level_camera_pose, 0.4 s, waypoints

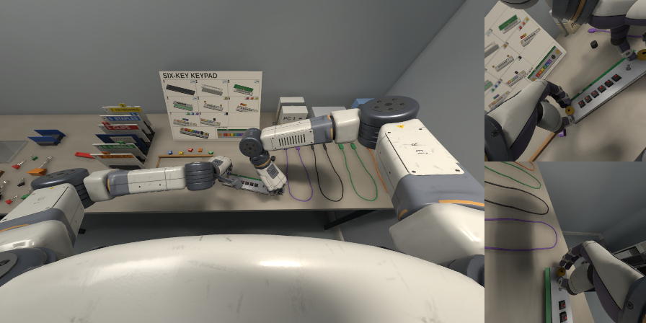R 118 583 251, 0 100 0, 74 0 -68, 21, tips 14 29 124, 23 65 125, 6 66 125, -10 40 66, -22 39 59. L -67 583 293, 1 100 0, -31 0 -95, 22, tips 15 -29 124, 24 -65 125, 6 -66 125, -10 -40 66, -22 -39 59. Base. Head 0 58. Camera 628, 0 85 53, 100 0 0
R529646313500600500574500432021t500500500i500500500m500500500r500500500l500500500 L483646323501600500469500405022t500500500i500500500m500500500r500500500l500500500 B500500500 E500500

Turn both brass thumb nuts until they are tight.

R530647313500600500582499442021i500499500 L483647323500600500481500402022i499500500
